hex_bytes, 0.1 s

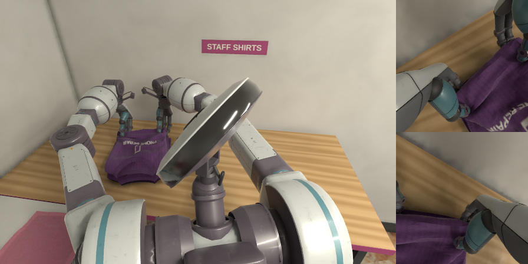R -205 700 1114, -15 82 -56, 25 58 78, 40, tips 22 27 153, 30 89 154, 6 88 155. L -401 704 1093, -4 82 -58, -7 -58 -81, 40, tips 22 -28 153, 30 -89 155, 6 -88 154. Base. Camera 1573, -1 54 84, 100 2 0

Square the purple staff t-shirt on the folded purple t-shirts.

800800800800800800A838008008008007F0800800800800800800800800800800A75800800800800800800800800800800800800
